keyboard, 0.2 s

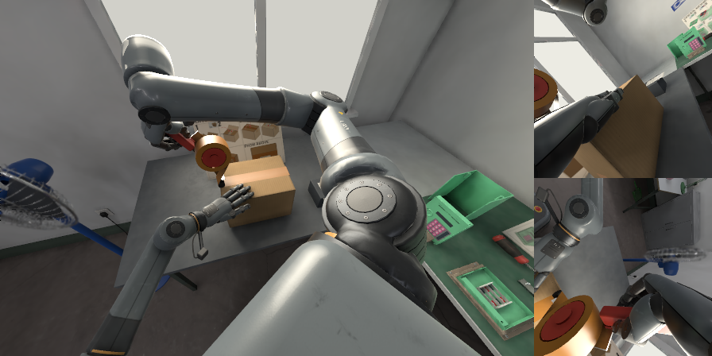R -243 299 419, 16 74 65, -82 47 -33, 16, tips 17 29 123, 25 61 124, 6 62 124, -13 54 120. L -114 562 330, 30 88 35, -59 47 -66, 28, tips 58 -103 74, 33 -143 96, 6 -153 101, -22 -144 97. Base. Head -45 48. Camera 679, 0 74 67, 100 0 0

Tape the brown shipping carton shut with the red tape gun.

R> a23 f13 s5 i2 l8 x15 ring 0 -2 -1 L> x15
